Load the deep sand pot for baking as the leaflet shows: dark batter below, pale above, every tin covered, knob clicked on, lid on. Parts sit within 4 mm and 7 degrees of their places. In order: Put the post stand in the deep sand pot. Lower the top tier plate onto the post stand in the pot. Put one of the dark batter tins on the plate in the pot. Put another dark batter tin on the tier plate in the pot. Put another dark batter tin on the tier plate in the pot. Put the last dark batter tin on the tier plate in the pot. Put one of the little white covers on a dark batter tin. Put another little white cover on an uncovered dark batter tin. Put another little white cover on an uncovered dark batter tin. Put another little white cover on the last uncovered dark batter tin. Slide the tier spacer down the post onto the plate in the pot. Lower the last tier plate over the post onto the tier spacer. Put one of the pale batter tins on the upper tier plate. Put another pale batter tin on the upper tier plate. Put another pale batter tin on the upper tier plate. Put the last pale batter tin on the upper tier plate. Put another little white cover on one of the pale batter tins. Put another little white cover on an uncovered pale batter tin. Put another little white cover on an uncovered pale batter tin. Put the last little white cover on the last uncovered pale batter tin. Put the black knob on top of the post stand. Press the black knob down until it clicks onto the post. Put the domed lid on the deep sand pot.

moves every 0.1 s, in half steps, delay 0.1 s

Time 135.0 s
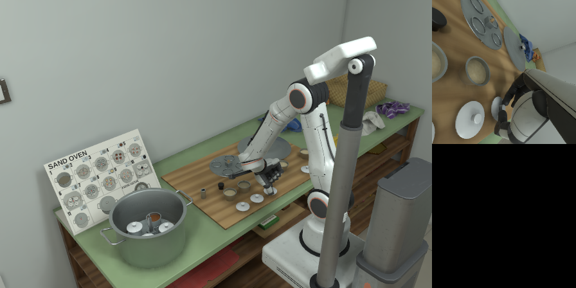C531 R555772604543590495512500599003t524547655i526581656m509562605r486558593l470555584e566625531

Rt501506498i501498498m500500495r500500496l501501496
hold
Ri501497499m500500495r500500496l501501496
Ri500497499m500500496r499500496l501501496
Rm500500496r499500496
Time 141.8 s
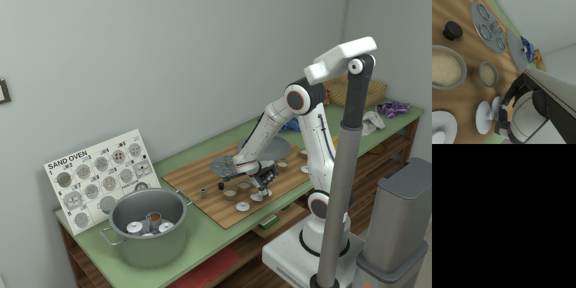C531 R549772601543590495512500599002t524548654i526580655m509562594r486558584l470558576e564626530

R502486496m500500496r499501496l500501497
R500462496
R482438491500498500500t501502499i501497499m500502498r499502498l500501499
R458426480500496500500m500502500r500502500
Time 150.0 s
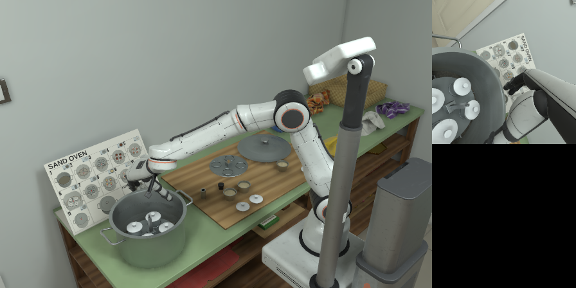C531 R433727547518590539410499545136t523486675i533647677m508646678r486557593l470555584e550628508

hold
R504486500t499511501i500491501m500492500
R504462500t499517501i500485501m500487500
R518452517499504502500t499517501i500486500m500487500
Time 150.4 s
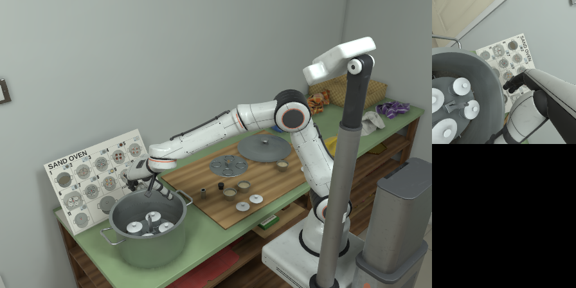C531 R434722547518591539410499545117t521498676i533635678m509638677r486557593l470555584e551627508

R544460546496508503500t500514501i500488500m500488501
R564478568491514504500t500514500i500488500m500487500
R571490576487522507500t500513500i500487500m500488500
R572504577486526509500t500510500i500488500m500488500
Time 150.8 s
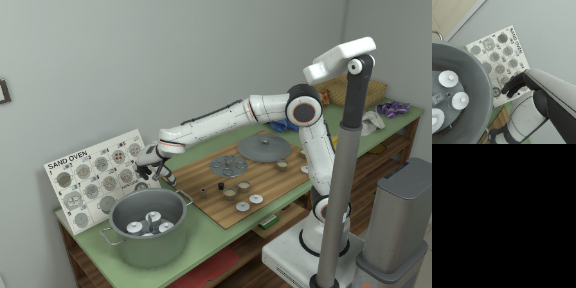C531 R445719559518593531416498554088t521513676i533622678m509624678r486557593l470555584e561623510

R571520576486528509500t500510500i500488500m500488500
R566534571486528509500t500510500i500488500m500488500
R560542566488528510500t500509500i500488500m500488500
R560550561489530512500t500509500i500488500m500488500
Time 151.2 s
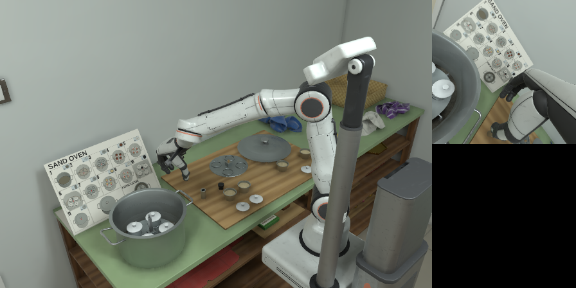C531 R460727575515598516431499572057t521527677i533604678m509607678r486557593l470555584e567622513

R558558558489530512500t500509500i500488500m500488500
R554562556491528513500t500509500i500495500m500490500
R552568555491528513500t500508500i500496500m500495500
R553570553491528513500t500503500m500497500
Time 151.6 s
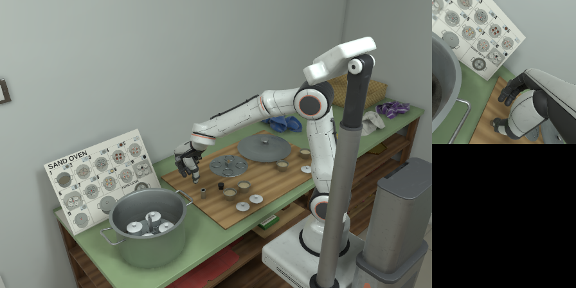C531 R470740586509599506446500584038t521536677i533596678m508595678r486557593l470555584e567622517

R551570550493526514500t500499500i500499500
R544560541496520512500t500503499i500498499m500497499r500500498l501500499
R535546532498514508500t500502500i501500500m501500500r500500501l501500500
R522526518500508504500t500503500i500499500m500499500r499500500
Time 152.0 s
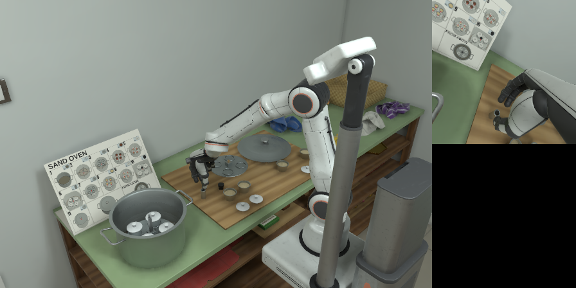C531 R479753595500600499459501591033t521539676i534593677m509593677r486557593l470555584e565624522

R510512507t501505499i500498500m500498499r500501497l500501497
Rt500499500i500501500m500501500r500500501l500500501
Rt500498500i500501500r500500501l500500501
Rm500502501
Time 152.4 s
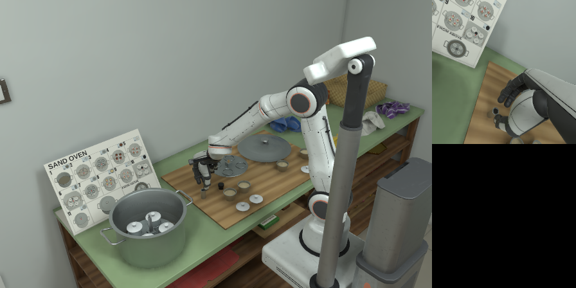C531 R480755596500600500461500592033t521540676i534594678m509594677r486557593l470556584e564624522

R501510498
R498532499
R498546499503500499500
R500540500
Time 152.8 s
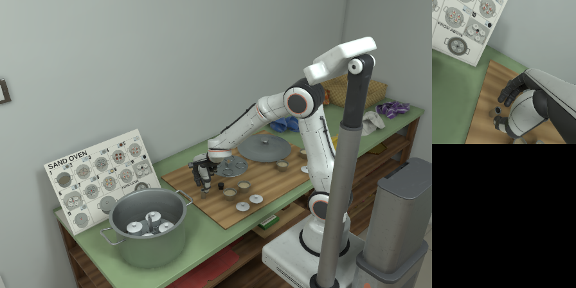C531 R479762596501600501461500592034t521539676i534594678m509595678r486557593l469556584e560626525

R501526498
hold
R503500499
hold
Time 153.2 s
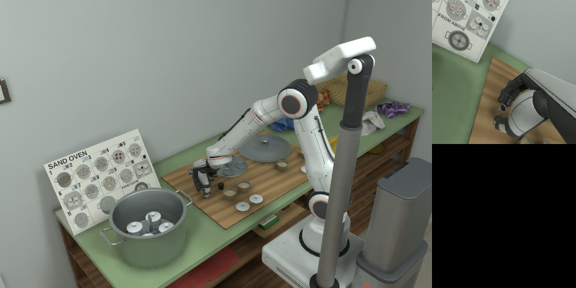C531 R479764596500600501461499592034t521539676i534594678m509595678r486557593l469556584e558627526

Rt500504500i500496500m500495500
hold
Ri500496500m500495500
Rt500503500i500496500m500495500
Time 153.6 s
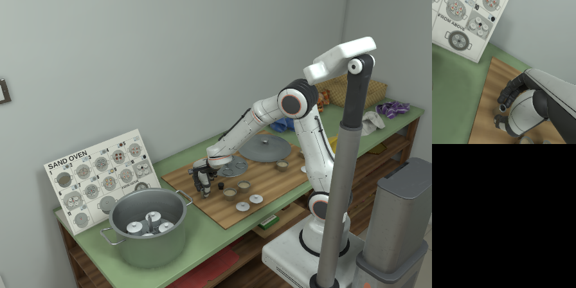C531 R479764596500600501461499592026t522542676i534590678m509590678r486557593l469556584e558627526

Ri500496500m500495500
Rt500503500i500496500m500495499
Rt500503500i500496500m500495500
Rt500503500i500496500m500495500
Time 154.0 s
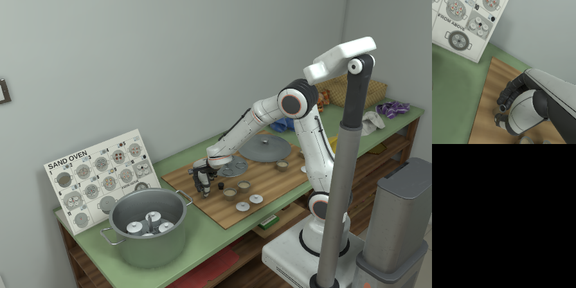C531 R479764596500600501461499592017t522546676i534585678m509583678r486557593l469556584e558627526

Rt500503500i500496500m500496500
Rt500499500i500495500m500500499
Rt500504499i500499499m500498499
Rt500509498i499498499m500496499r500500496l501500497
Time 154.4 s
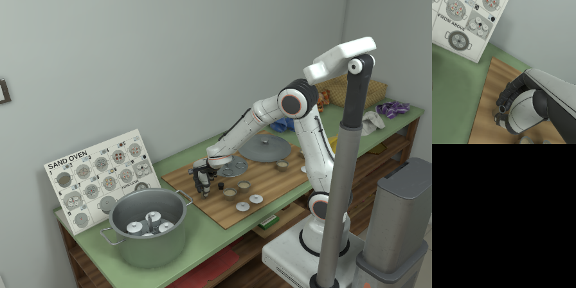C531 R479764596500600501461499592015t522545677i534582678m509581677r486557593l469556584e558627526

Rm500496499l501501496
Rt501508498i499497499r500500496
Rt501508498i499495498m500495498r500500496l501501496
Rr500501496
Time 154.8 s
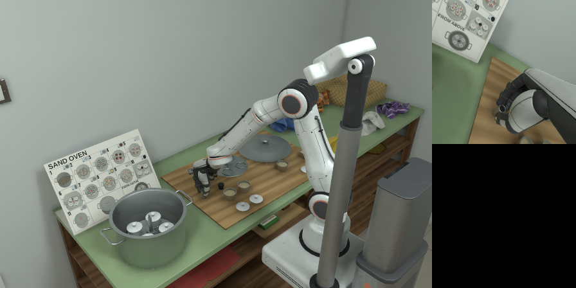C531 R479764596500600501461499592013t522548676i534583678m509580678r486557588l470557580e558627526

Rr500501496l501501497
Rt501509498r500501496l500501497
Rr500501496l500501497
R502486501t501510497i499495499r500501496l500501497
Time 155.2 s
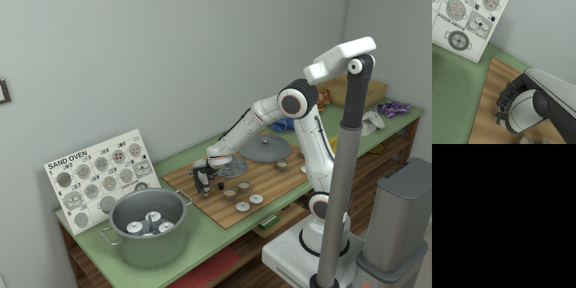C531 R480764596500600501461499592012t522547676i534582678m509580678r486558583l469558575e558627526

R502462501m499495498l500501497
R499436497t501511497r499502498
R496418491i499494498m500494497
R486410479i499493497r499502499
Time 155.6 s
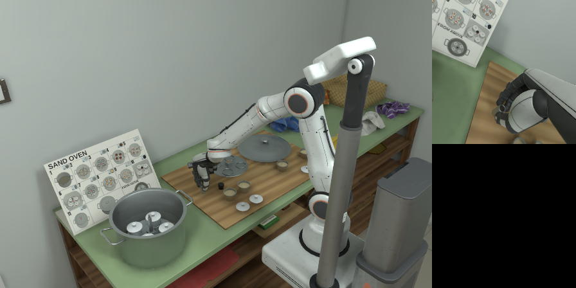C531 R479752595500600501461499592011t522548676i534583678m509579678r486560580l469559573e565624521

R477408463
R469416452498502499500i499494498r500501499
R464422445
R456426438498502499500
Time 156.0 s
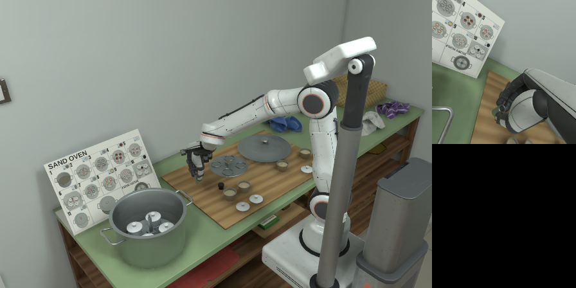C531 R471732584500600502462498592011t522548676i534582678m509579677r486561580l469559572e572621514

R454436433498504499500
R451448426
R446460422496502498500
R444470418496502500500
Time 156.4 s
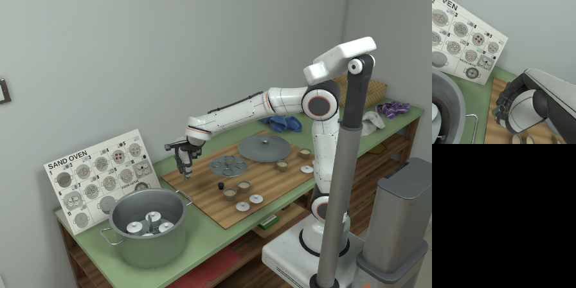C531 R461722570500600501464499593011t522548676i534582678m509579677r486561580l469559572e571621511

R440480416497504501500
R440488416
R441494414498502499500
R443496415497502501500
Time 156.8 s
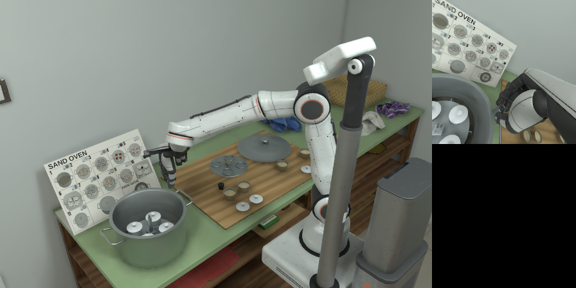C531 R448719552500600501467499594011t522548676i534582678m509579677r486561580l469559572e562623509

R442498417497502501500
R445504421497502501500
R446514422
R459526440
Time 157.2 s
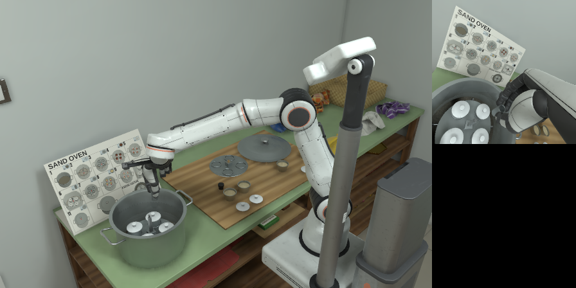C531 R435721534500600500469500595011t522548676i534582678m509579677r486561580l469559572e551627506

R482536470
R496532491
hold
hold
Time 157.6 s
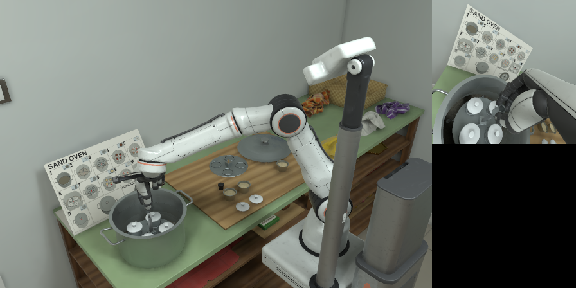C531 R432727530500600500468500595011t522548676i534582678m509579677r486561580l469559572e546629505

hold
hold
R504502500
R505506498
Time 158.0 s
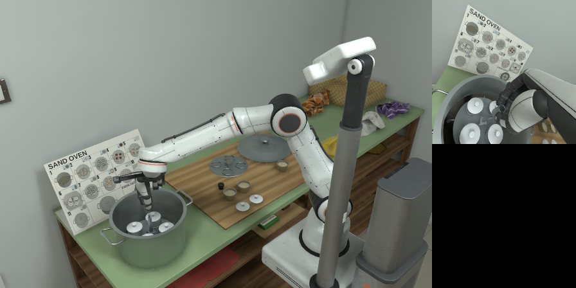C531 R433727530500600500468500595011t522548676i534582678m509579677r486561580l469559572e547629505

R505508498
R505508498
R505508498501502503500
R505508498
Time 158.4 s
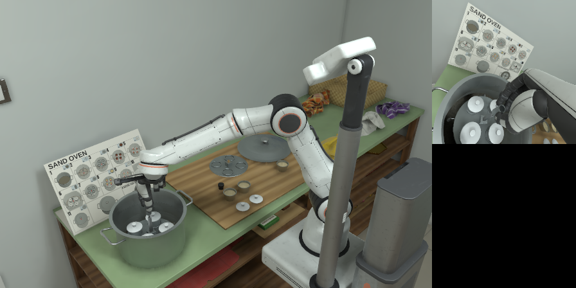C531 R433729530499600500469500595011t522548676i534582678m509579677r486561580l469559572e547629504

R503508499500500500500
R502510501
R502510501
R504510502
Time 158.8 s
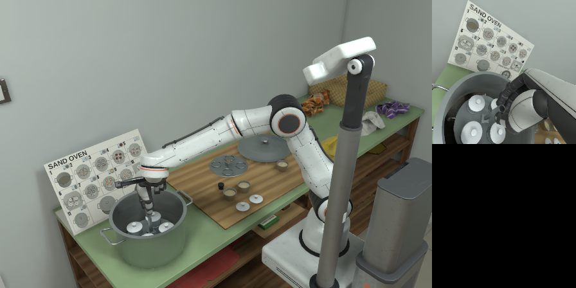C531 R433732530499600500469500595011t522548676i534582678m509579677r486561580l469559572e546630504

R502508501
R503510499
R503508499
R503510499t502512497i498494498
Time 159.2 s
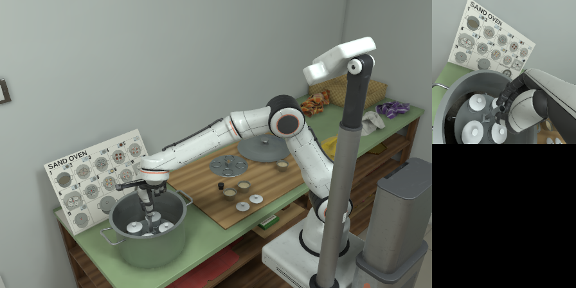C531 R433734529499600500469500595011t522548676i534582678m509579677r486561580l469559572e545630504

R502508501
hold
hold
R504518500
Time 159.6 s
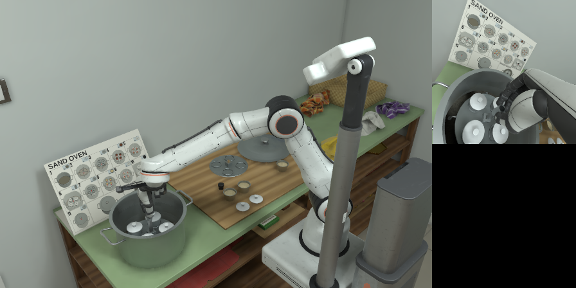C531 R433735530499600500469500595011t522548676i534583678m509579677r486561580l469559572e545630504

R503538499
R501552498
R500550500499500502500
R503542499
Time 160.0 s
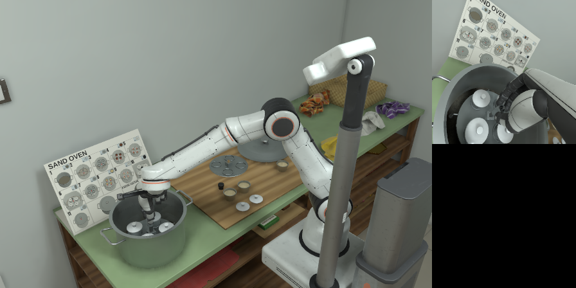C531 R433747529499600500469500595011t522548676i534583678m509579677r486561580l469559572e541633504

R503526499
R503510499
hold
hold
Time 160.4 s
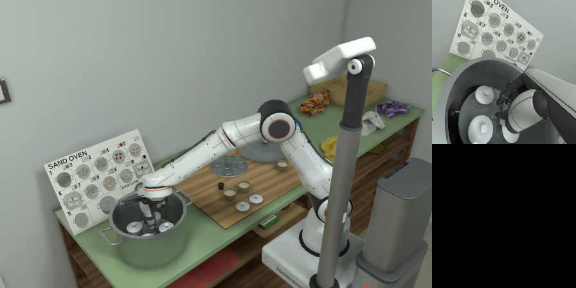C531 R433749529499600500469500595011t523548676i534583678m509579677r486561580l469559572e540633504

hold
Rt500506498i499496499m500498499
Rt500499500i500499500m500499500
Ri500501500m500501500
Rt500498500i500502500m500501500
Rt500498500i500502500m500502500
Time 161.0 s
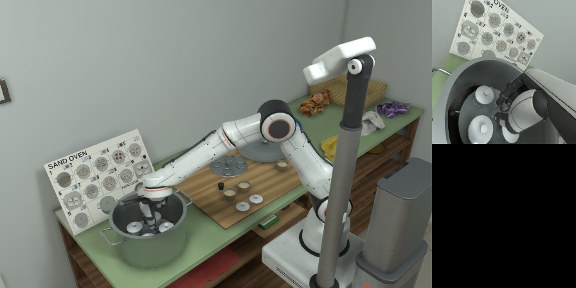C531 R433749529499600500469500595014t522547677i534584678m509580678r486561580l469559572e540633504

Rt500497500i500503500m500503500
Rt500495500i500506500m500510500r500498505l501498504
R502498501t500497500i500505500m500511500l500498504
Rm500506500r500496506l501497508
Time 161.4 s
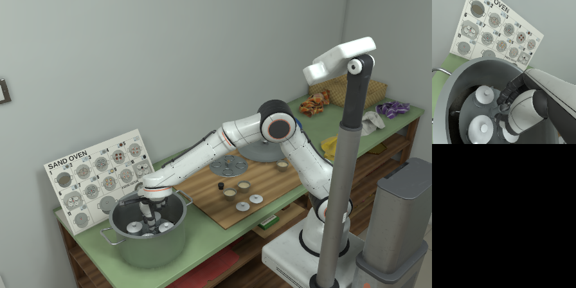C531 R433749529499600500469500595025t522542677i534590678m509588678r486559582l469558575e540633504

Rt499500500r500498507l500499505
Rr500499506l500500504
Rr500501505l501500502
Rr500500503l501500502
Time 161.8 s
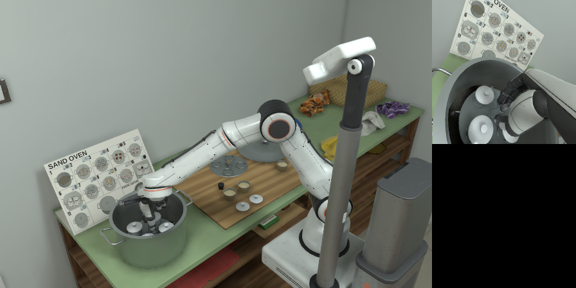C531 R433749529499600499469500595028t521542677i534591678m509591678r486557591l469556581e540633504

Rr500500503l501500502
Rl500500502
R503484499
R503458499l501499501
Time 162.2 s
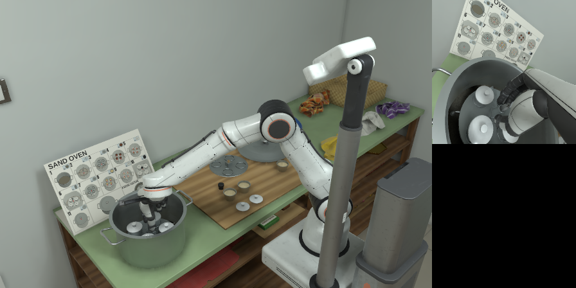C531 R433748529499600500469500595028t521542677i534591678m509591678r486557594l469556584e540633504

R504428502
R505404507
R519410528500502500500
R538436561500508500500
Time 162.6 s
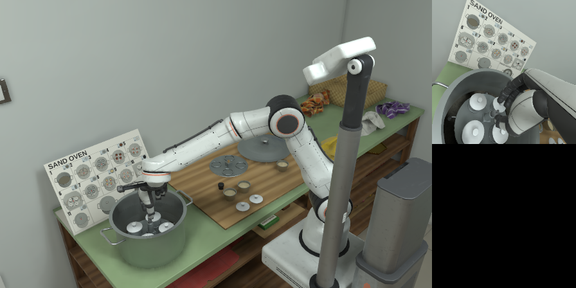C531 R434731532498600500469500595028t521542677i534591678m509591678r486557594l470555584e548629505

R553466587500516500500t500496500i500504500m500504500
R558486596501520498500
R558498596501522498500
R559504597501526498500
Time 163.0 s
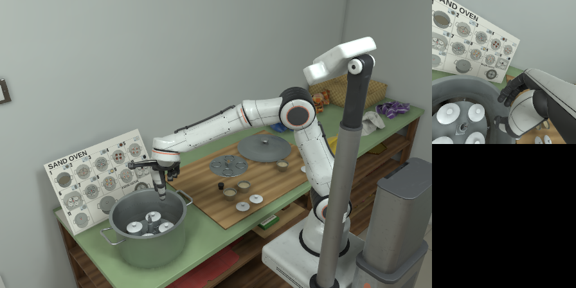C531 R446727551498600499482500598036t521538677i534595678m509595678r486557594l470555584e555626510

R559508597501528498500
R558512596501528498500
R559514597503528499500
R559518594503528499500
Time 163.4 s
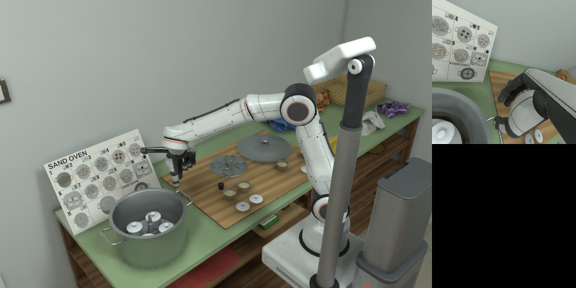C531 R458729572498600499503501600036t521538677i534595678m509595678r486557594l470555584e557625515

R559524594503530499500
R555528593503530499500
R557530594501530498500
R557530594501530498500
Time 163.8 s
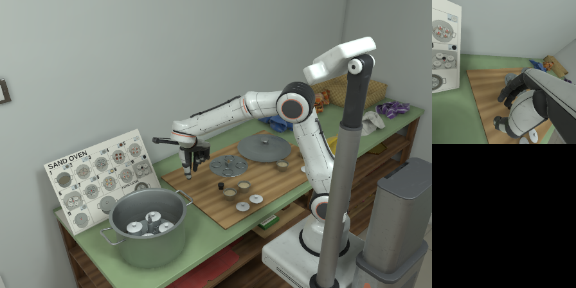C531 R470735593498600499525501597036t521538677i534595678m509595678r486557594l470555584e555627521

R555532593503530499500
R555532593503530499500
R557534594504532497500
R556534595504530497500
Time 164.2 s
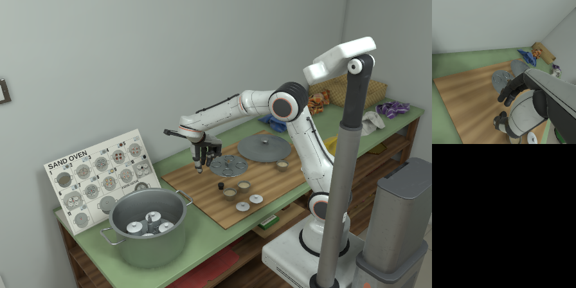C531 R482742613499600499546501589036t521538677i534595678m509595678r486557594l470555584e550631531

R553532592503528499500
R556532591503528499500
R558532592503528499500
R557532594503526499500
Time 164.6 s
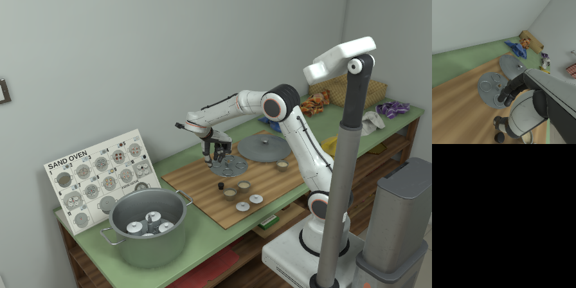C531 R494749633499600500564501577036t521538677i534595678m509595678r486557594l470555584e547638543

R555532593502524501500
R553532592502522501500
R546528579503518499500
R536520560503514499500
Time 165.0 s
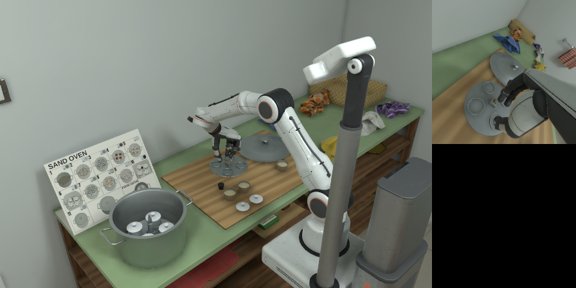C531 R506757654499600499576501565036t521538677i534595678m509595678r486557594l470555584e546647555

R522512535503508499500
R510504515
hold
hold
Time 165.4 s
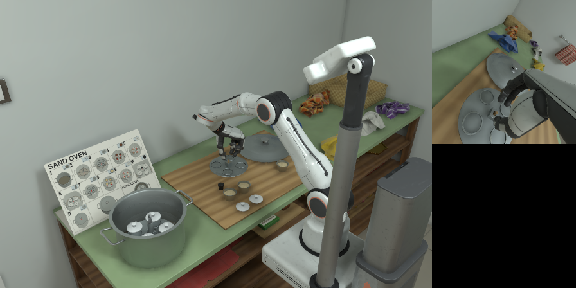C531 R509758657500600500578500563036t521538677i534595678m509595678r486557594l470555584e546650559

hold
hold
hold
R499498497
hold
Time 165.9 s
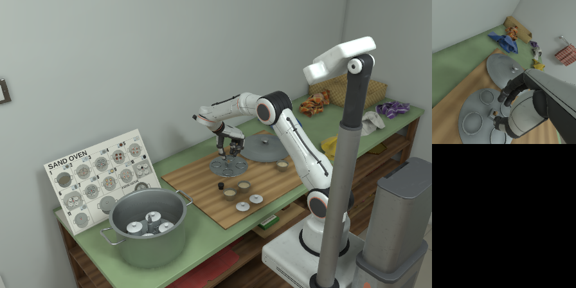C531 R508758657500600500578500563036t521538677i534595678m509595678r486557594l470555584e546650559

hold
hold
R502514496
R501530494498500499500
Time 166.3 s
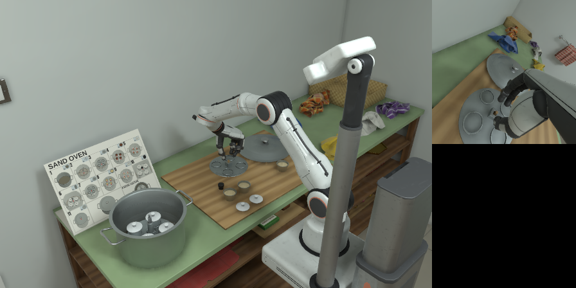C531 R508760656500600500578500563036t521538677i534595678m509595678r486557594l470555584e545650559

R501540494
R501538498
R501530498
R501518498
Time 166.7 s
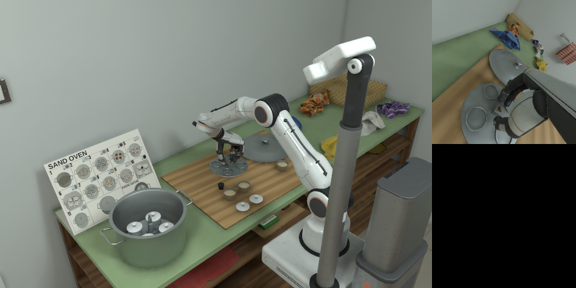C531 R508768656500600500578500563036t521538677i534595678m509595678r486557594l470555584e543654561

R501506498
R503502499
hold
Rt500506500i500494500m500495500
hold
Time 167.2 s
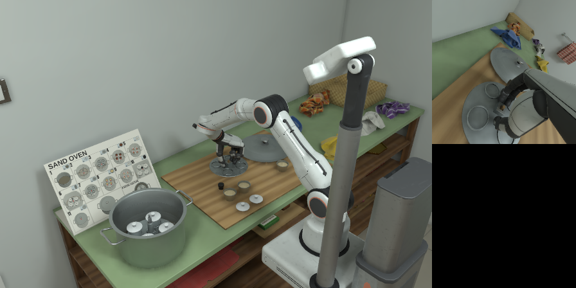C531 R508769656500600500578500563036t521538677i534595678m509595678r486557594l470555584e543654561

Rt500505500i499494500m500495500
Rt500504500i499499499m500495500
Rt500504500m500495500
Rt500499500i500498500m500499500
